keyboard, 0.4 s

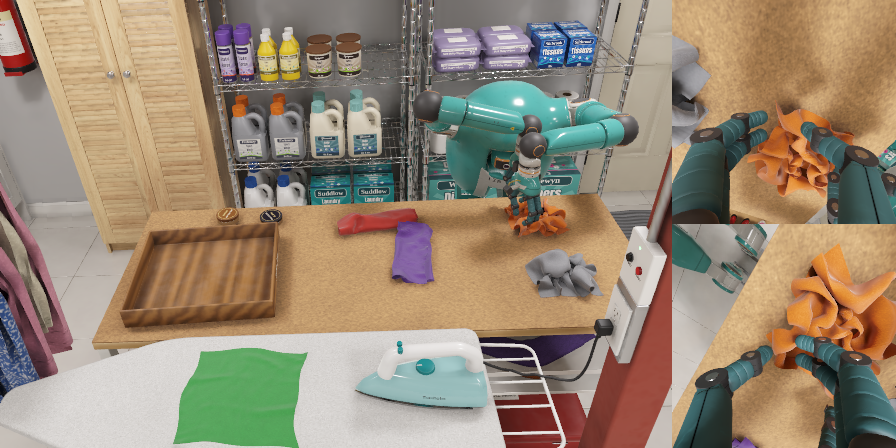R 520 1035 1565, -1 100 0, 64 1 -77, 24, tips 0 -21 145, 12 20 146, -12 20 147. L 498 1027 1437, 0 100 0, -42 0 91, 36, tips 0 27 146, 12 -26 146, -12 -26 147. Base. Camera 1102, -3 58 81, 100 5 0

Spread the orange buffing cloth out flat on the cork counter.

R> a1 f5 L> f5 x1
